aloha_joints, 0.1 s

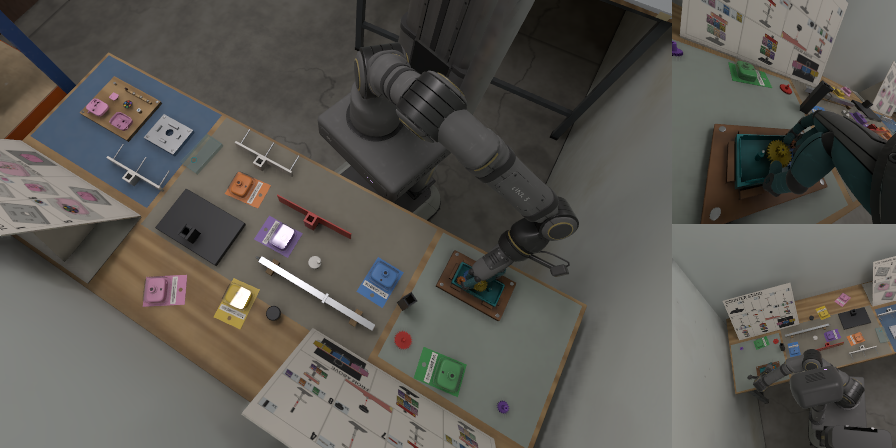R joints -58 49 45 90 -73 82 153, 182 464 823, 10 20 -97, 93 -38 2, 18, tips 14 18 91, 14 59 92, 6 37 56. Torso joints 471. Base. Camera 493 375 1640, -20 -26 -95, -75 66 -2
[-1.005, 0.851, 0.781, 1.573, -1.276, 1.430, 2.671, 0.22, 0.014, 0.018, 0.091, 0.014, 0.059, 0.092, 0.006, 0.037, 0.056, 0.471, 0.000, 0.000, 0.000]

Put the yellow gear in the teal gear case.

[-1.005, 0.852, 0.781, 1.573, -1.276, 1.430, 2.671, 0.04, 0.014, 0.020, 0.090, 0.015, 0.055, 0.091, 0.006, 0.037, 0.056, 0.471, 0.000, 0.000, 0.000]
